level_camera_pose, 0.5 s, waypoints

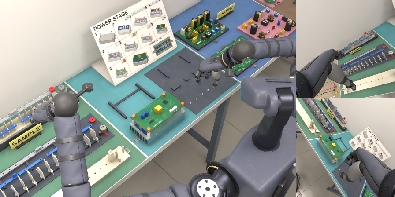R 236 1088 1033, 0 100 0, -93 0 37, 20, tips 15 22 124, 15 72 125, 7 43 74, -10 40 66, -22 39 59. L -287 980 741, 0 100 0, 77 0 -64, 96, tips 15 12 123, 21 -106 124, 4 -106 125, -13 -107 122, -28 -104 102. Base. Camera 1333, 1 75 66, 100 -1 0
R559772508500600500407500537020t500500500i500500500m500500500r500500500l500500500 L428745435500600500577500436096t500500500i500500500m500500500r500500500l500500500 B500500500

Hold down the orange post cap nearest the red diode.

done
